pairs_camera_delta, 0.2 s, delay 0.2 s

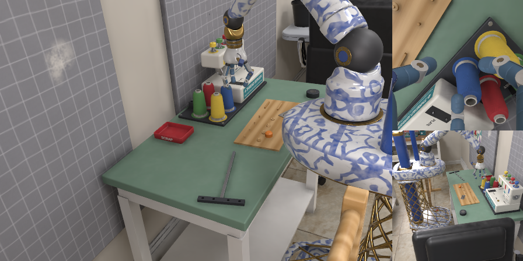R 156 -186 1447, 9 86 50, -93 -11 35, 57, tips 0 -36 146, 31 18 146, -32 18 146. Base. Camera 1470, -10 -86 -50

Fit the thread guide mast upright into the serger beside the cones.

position x=+19 y=+41 z=-21 rotation rx=-0.3 ry=+0.1 rz=-0.1 grip=+1 thumb thumb_x=+0 thumb_y=+0 thumb_z=+0 index index_x=+0 index_y=+0 index_z=+0 middle middle_x=+0 middle_y=+0 middle_z=+0
